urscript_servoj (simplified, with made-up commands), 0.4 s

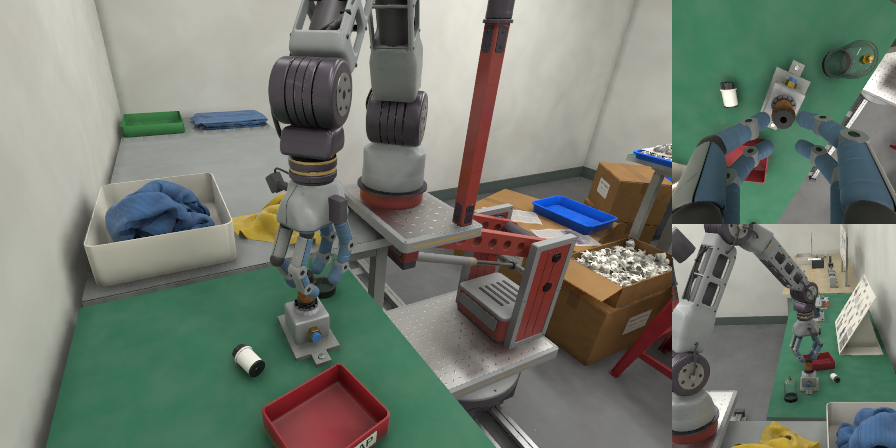R joints -46 24 114 0 42 -158, 639 350 118, 0 0 -100, -92 -40 0, 29, tips 19 -23 146, 18 22 146, -18 21 146, -18 -20 146. Torso joints 372. Camera 798 779 433, -36 -81 -45, -92 40 1
servoj([-0.7967, 0.4202, 1.9903, -0.0041, 0.7305, -2.7567])
rq_move(197)
set_thumb([0.019, -0.023, 0.146])
set_index([0.018, 0.022, 0.146])
set_middle([-0.018, 0.021, 0.146])
set_ring([-0.018, -0.020, 0.146])
set_torso([0.372])

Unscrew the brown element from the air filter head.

servoj([-0.7706, 0.4427, 1.9539, -0.0027, 0.7472, -1.8152])
rq_move(198)
set_index([0.018, 0.023, 0.146])
set_middle([-0.018, 0.022, 0.146])
set_ring([-0.018, -0.022, 0.147])
